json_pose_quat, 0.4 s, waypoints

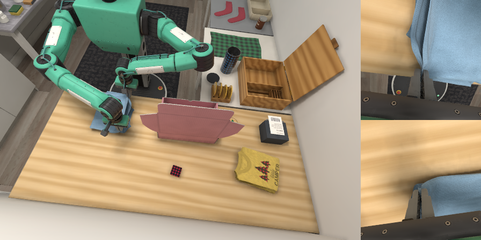R 656 135 64, 1 -8 -100, 0 -100 8, 4. L 439 129 63, 5 -8 -100, 0 -100 8, 4. Base. Camera 991 431 888, -46 1 -89, -10 99 7
{"right": {"position": [0.656, 0.135, 0.064], "rotation": [0.039, 0.999, -0.001, 0.003], "gripper": 0.004}, "left": {"position": [0.439, 0.129, 0.063], "rotation": [0.042, 0.999, -0.001, 0.024], "gripper": 0.004}, "base": [0.000, 0.000, 0.000]}

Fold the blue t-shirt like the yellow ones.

{"right": {"position": [0.657, 0.124, 0.087], "rotation": [0.030, 1.000, 0.000, 0.001], "gripper": 0.003}, "left": {"position": [0.440, 0.118, 0.087], "rotation": [0.032, 0.999, -0.002, 0.023], "gripper": 0.003}}
